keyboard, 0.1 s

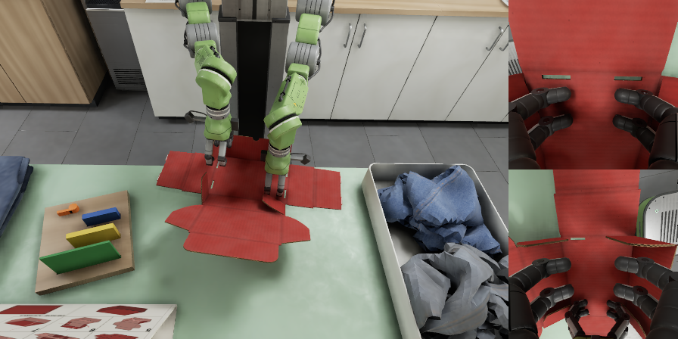R -79 689 604, -1 100 -7, 14 7 99, 48, tips 19 -32 130, 18 32 131, -18 32 130, -18 -32 131. L 84 789 581, 0 100 -1, -14 -1 -99, 48, tips 18 31 131, 18 -33 131, -18 -32 131, -18 32 131. Base. Camera 1590, 2 78 62, 100 -3 0

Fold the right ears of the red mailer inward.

R> a2 s4 e4 x2 thumb 0 1 0 index 0 -2 0 middle 0 -2 0 ring 0 1 0 L> x1
